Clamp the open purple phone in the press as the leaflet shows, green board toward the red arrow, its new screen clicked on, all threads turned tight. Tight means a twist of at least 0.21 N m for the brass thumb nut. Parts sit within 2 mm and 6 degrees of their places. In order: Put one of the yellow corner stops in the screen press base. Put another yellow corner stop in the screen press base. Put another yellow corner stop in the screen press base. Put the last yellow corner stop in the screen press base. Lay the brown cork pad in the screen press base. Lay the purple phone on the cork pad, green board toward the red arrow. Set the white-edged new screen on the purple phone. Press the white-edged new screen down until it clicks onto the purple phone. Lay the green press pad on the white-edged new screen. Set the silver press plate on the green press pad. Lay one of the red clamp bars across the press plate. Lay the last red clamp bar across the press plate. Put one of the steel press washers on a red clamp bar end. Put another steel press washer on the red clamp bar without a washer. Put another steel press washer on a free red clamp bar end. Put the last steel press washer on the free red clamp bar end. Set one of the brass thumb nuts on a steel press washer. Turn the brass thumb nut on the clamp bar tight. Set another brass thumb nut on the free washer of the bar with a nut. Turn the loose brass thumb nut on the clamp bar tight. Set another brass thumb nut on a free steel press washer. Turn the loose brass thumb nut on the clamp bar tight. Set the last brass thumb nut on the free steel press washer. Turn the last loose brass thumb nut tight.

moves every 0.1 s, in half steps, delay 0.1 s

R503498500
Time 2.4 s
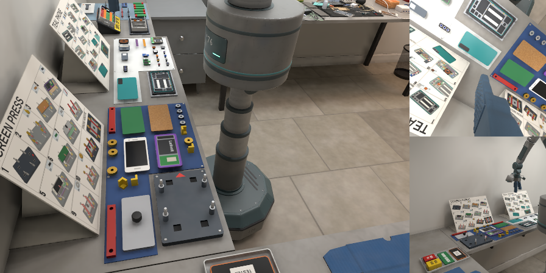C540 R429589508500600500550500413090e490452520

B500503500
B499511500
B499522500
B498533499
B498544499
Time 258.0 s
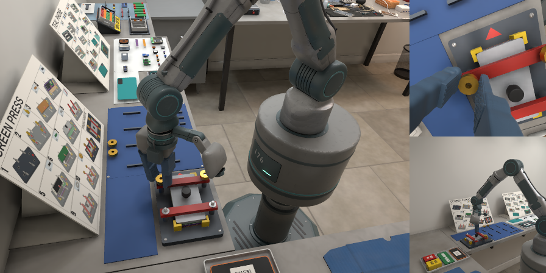C540 R483653381503600498586496449025e541526423

R489498491497624500500
R487498494497624500500
R487498497497626500500
R486498502497626500500
R486498504499624502500
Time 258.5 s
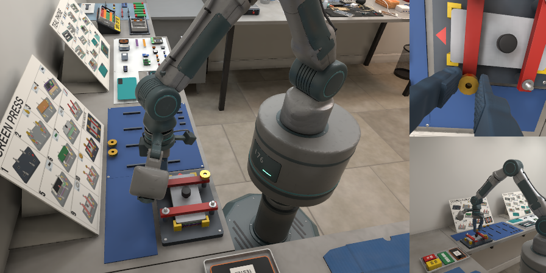C540 R481653379500600496492496400025e540527423

R488498509499624502500
R489498511500624500500
R492498514500624500500
R495498516500624500500
R498498516500624500500
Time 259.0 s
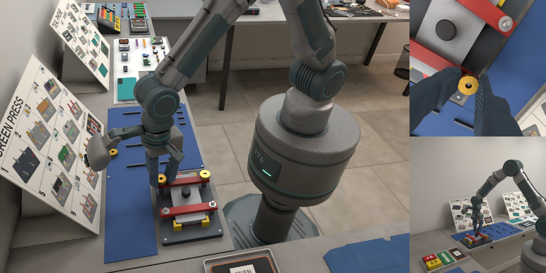C540 R478653381496600498407496463025e540527423

R502498517500624500500
R505498517501616498500
R504498511501576498500
hold
hold
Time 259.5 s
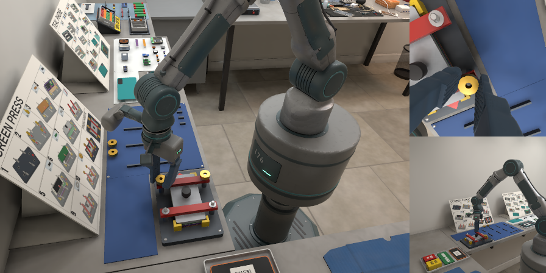C540 R478653384496600501413496549025e540527423

hold
R502498504500500500510
R502498504500500500508
hold
hold
R500498500500484500500
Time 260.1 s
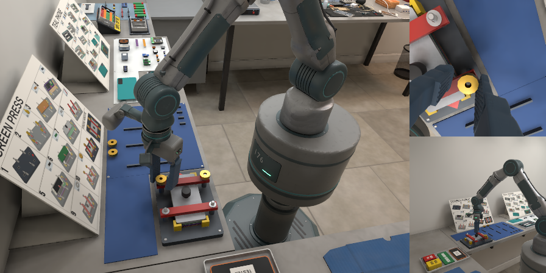C540 R478653384496600501413496549035e540527423

R495496496500460500500
R493496492500432500500
R496498489502406501500
R501498486500388503500
R505498484499382502500
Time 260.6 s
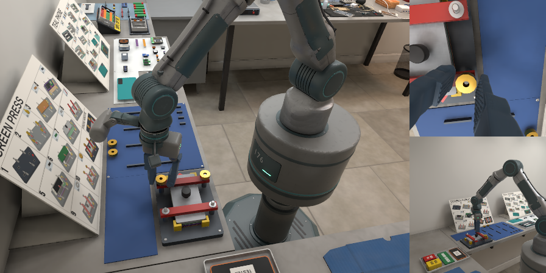C540 R476653383496600501400496507033e540527423

R508496486497382500500
R510498487499384502500
R513498490499384502500
R515498491500382500500
R515496497500382500500
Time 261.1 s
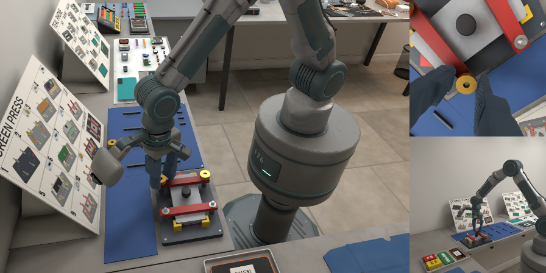C540 R478653379497600496444495417033e540527422

R516498500500382500500
R518498504500382500500
R518498506500382500500
R517496508500384500500
R514496511500384500500
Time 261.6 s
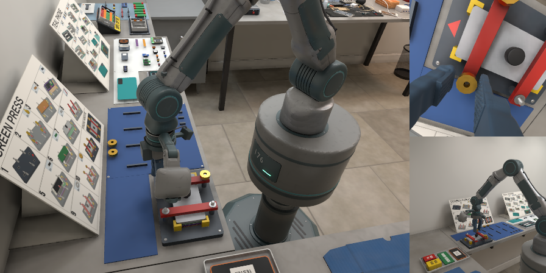C540 R482653379501600496544496410033e541526423

R512498514500382500500
R509498517500382500500
R506498518500382500500
R502498517500382500500
R499498517502382501500
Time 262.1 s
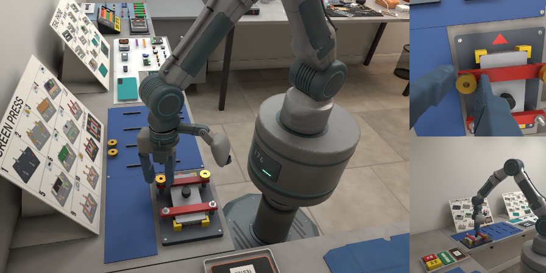C540 R485653382504600498600496494033e541526424

R495498516502382501500
R493498515502384501500
R490498513502384501500
R487498510502382501500
R485498506502382501500
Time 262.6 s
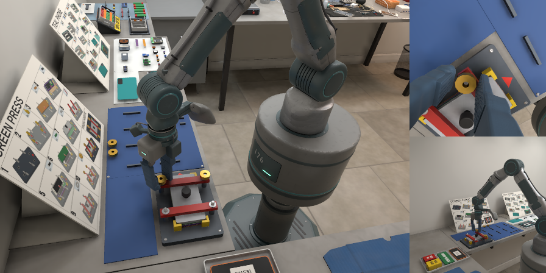C540 R483653386503600503555496583033e541526424

R486498502499394502500
R490496497499414502500
R495496496499444502484
R500498497502474501500
hold
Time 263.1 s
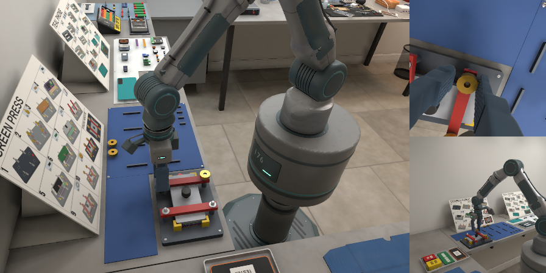C540 R480653386500600503475497597033e540526424

hold
hold
hold
R505498504500528500500
R510498503500574500500
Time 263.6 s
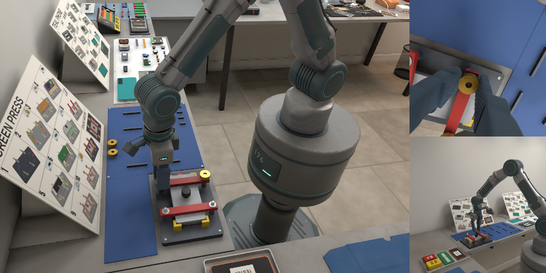C540 R480653386499600504474496596025e540527423

R514498501498610499500
R514498498498624499500
R514498496498624499500
R513498493498624499500
R510498490498624499500
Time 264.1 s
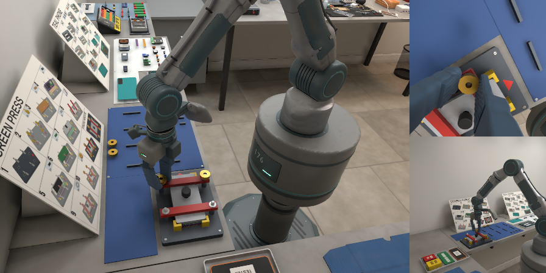C540 R483653385503600503566496575025e541526423

R509498489498626499500
R504498488498626499500
R501498488498624499500
R499498489498624499500
R496498489498624499500
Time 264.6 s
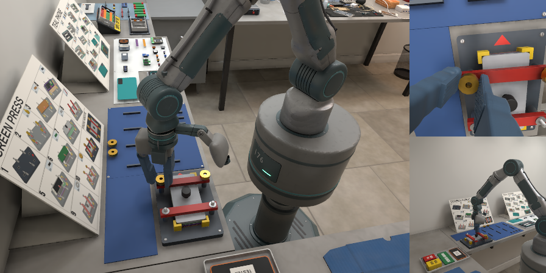C540 R484653382504600499596496474025e541526423

R493498489498626499500
R491498493498626499500
R488498496498624499500
R488498499497624500500
R489498501497624500500
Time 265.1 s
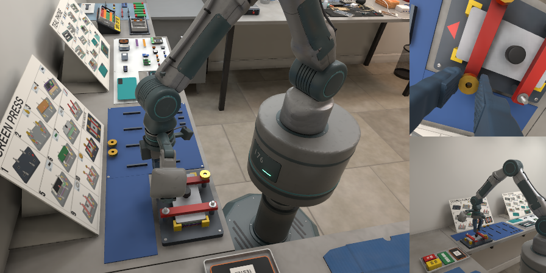C540 R481653379501600496519496402025e540527423

R488498503497624500500
R489498507499624502500
R490498510500626500500
R493498512500626500500
R494498513500624500500
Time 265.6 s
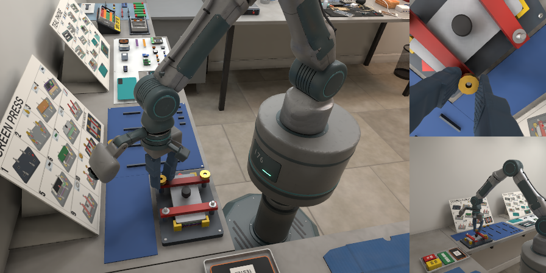C540 R478653381497600497420496440025e540527423

R499498514500624500500
R500498516500624500500
R503498512500598500500
R502498507500550500500
R502498504501514498500
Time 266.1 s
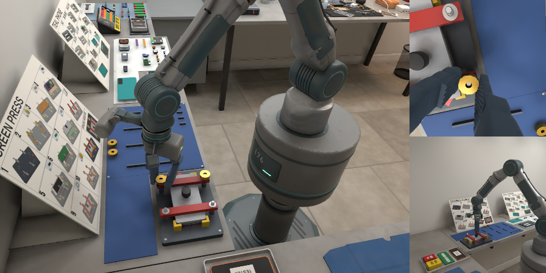C540 R478654384496600501406496533025e540527423

hold
hold
R502498501500500500500
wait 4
R500498503
hold
hold
R500498503500500500510
R500498503500500500508
hold
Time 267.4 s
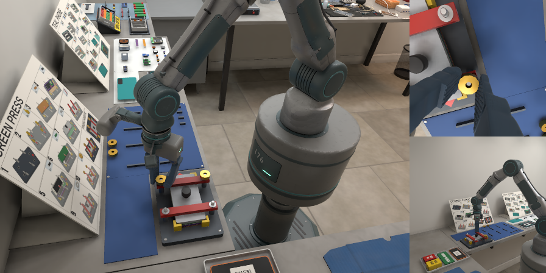C540 R478654384496600501406496535025e540527423

hold
R500498500500486500500
R497498498500462500500
R495498493500432500500
R499496489499404502500
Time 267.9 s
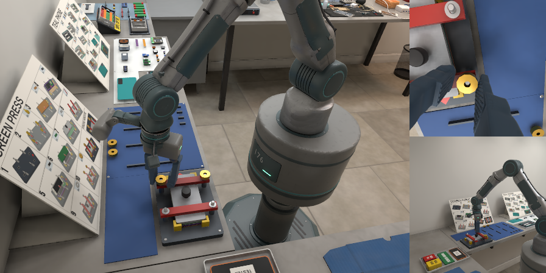C540 R477654383496600501402496518033e540527423

R502496484499388502500
R507496485499382502500
R508498486499380502500
R513498490499380502500
R515498491499380502500
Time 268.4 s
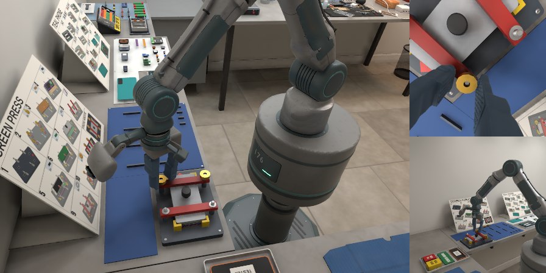C540 R478654380497600497433495426033e540527423

R517498495500382500500
R517498498500382500500
R519498502500380500500
R518496506500380500500
R515496510500382500500
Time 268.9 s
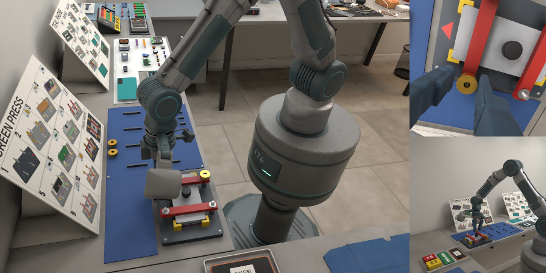C540 R482654379501600496532496405033e541527422

R514498511500382500500
R512498514500380500500
R509498515500380500500
R506498518500382500500
R504498518500382500500
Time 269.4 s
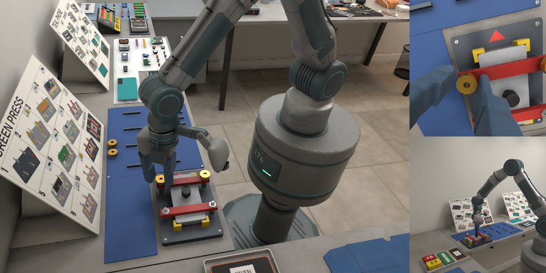C540 R484654382504600498598496482033e541526423

R498498519502380501500
R495498516502380501500
R493498515502382501500
R491498511502394501500
R491498505502414501500
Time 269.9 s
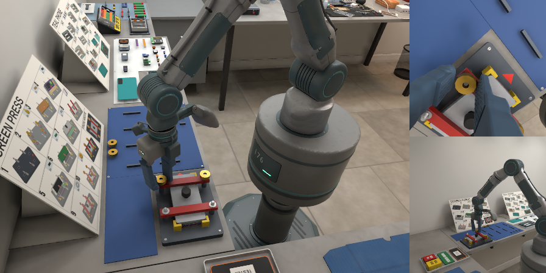C540 R483654386503600502564496577033e541526424

R493498499500444500484
R497496500500474500500
hold
hold
hold
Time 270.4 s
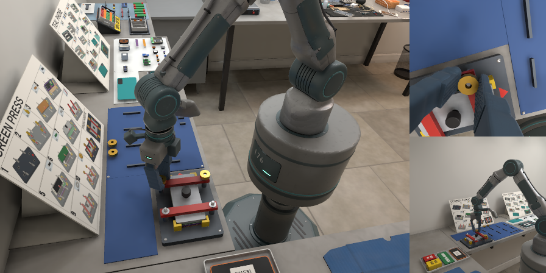C540 R482654386502600503534496594025e540526423

hold
R506498502500526500500
R508498499500572500500
R512498494500608500500
R512498491500622500500
R510498490498624499500
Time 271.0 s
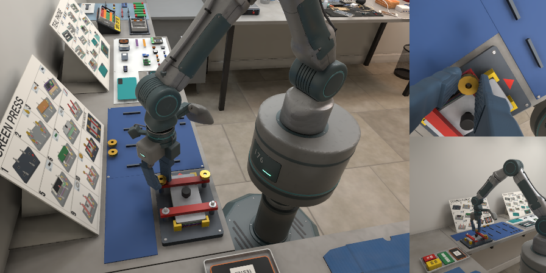C540 R483654385503600503570496572025e540526423

R506498489498622499500
R501498488498620499500
R499498489498622499500
R496498489498622499500
R493498489498622499500
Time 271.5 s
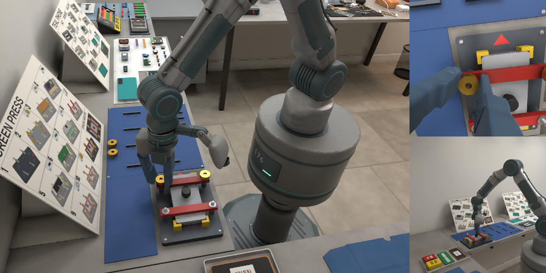C540 R484654382503600499596496471025e541526423

R491498493498620499500
R489498494498620499500
R487498497498622499500
R487498500497622500500
R486498504497620500500
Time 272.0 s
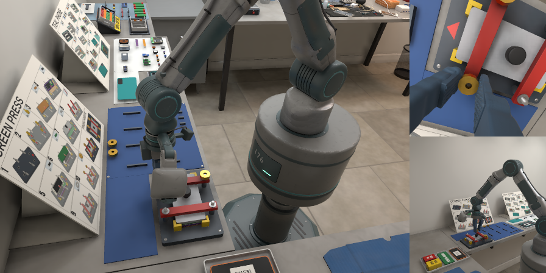C540 R481654379501600496519496402025e540527422

R487498507499620502500
R487498510499622502500
R490498513500622500500
R492498514500612500500
R494498513500596500500
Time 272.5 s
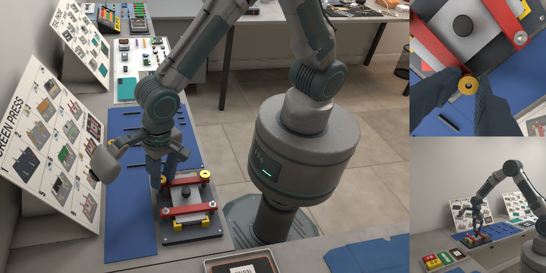C540 R478654380497600497422496437025e540527423

R497498513502582501500
R499498512502572501500
R500498510500554500500
R501498506500530500500
hold
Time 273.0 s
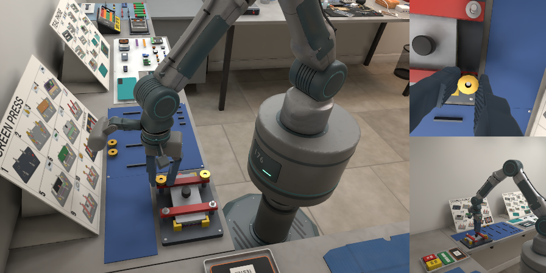C540 R477654383496600500400496501026e540527423

R502498501
hold
R502498501500502500510
R502498501500502500506
hold
hold
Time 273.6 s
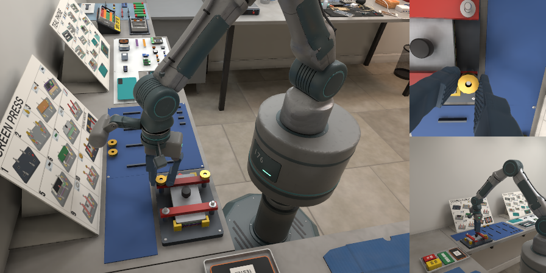C540 R477654383496600500400496506032e540527423

R502498501
R499498502
hold
hold
hold
R500486500499498502500
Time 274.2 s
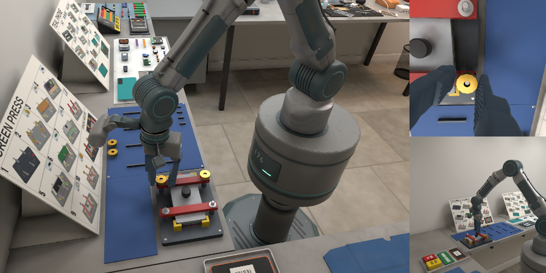C540 R477654383496600500400496506032e539527423

R499476502499494502500
R497466508500478500500
R492464514500456500500
R481474521500432500500
R476486527500412500500
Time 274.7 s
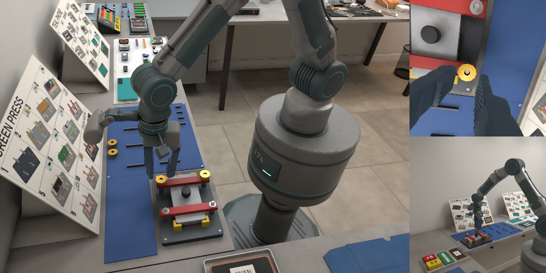C540 R475648385496600499401496484032e541525425

R474494530500400500500
R475496531499396502500
R475498531499396502500
R475498531500396503500
R475498531502396501500
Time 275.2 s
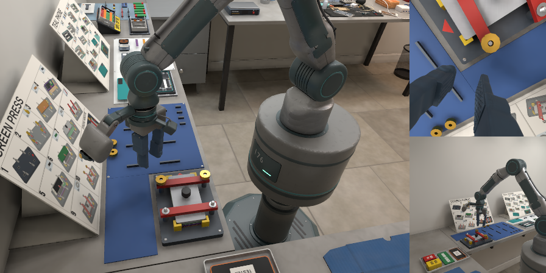C540 R468647392498600496450495413032e538525429

R475498531500396500500
R475498531500394500500
R475498531500394500500
R477498530500396500500
R475498531500396500500
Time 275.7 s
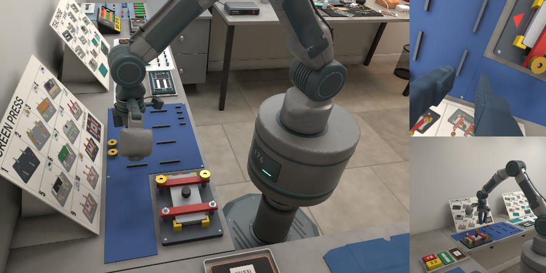C540 R461647400502600496541495409032e533528433

R475496531500396500500
R477498533502396501500
R475498531502396501500
R475498531502396501500
R474496530500396500500
